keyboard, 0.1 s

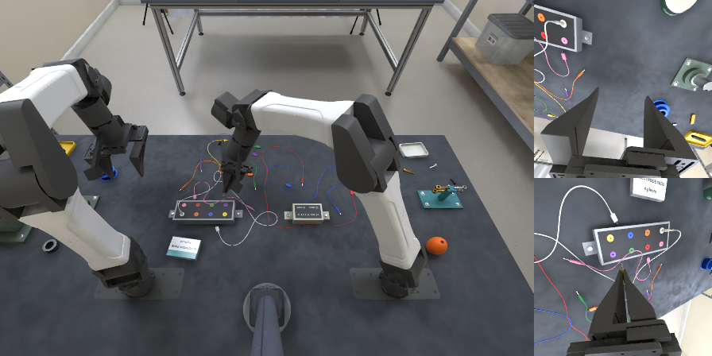R -110 566 368, -42 90 -13, -90 -44 -9, 4. L -360 522 385, 5 100 0, -100 5 -4, 75. Head 0 54. Camera 635, 0 81 58, 100 0 0

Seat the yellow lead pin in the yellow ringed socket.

R> d1 r1 s5 i6 q5 j2 x1
